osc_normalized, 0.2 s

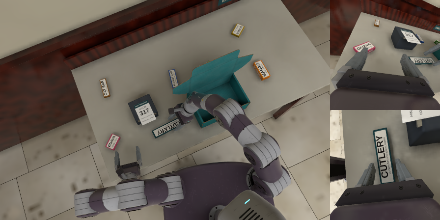R 390 138 800, -20 50 -84, 93 36 -1, 58. L 261 377 846, 95 8 -31, 12 -99 10, 94. Base. Camera 31 147 2119, 31 2 -95, -10 -99 -6

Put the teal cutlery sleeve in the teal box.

[-0.006, 0.024, -0.036, 0.003, -0.003, 0.003, -0.20, 0.000, 0.000, 0.000, 0.000, 0.000, 0.000, -1.00, 0.000, 0.000, 0.000]
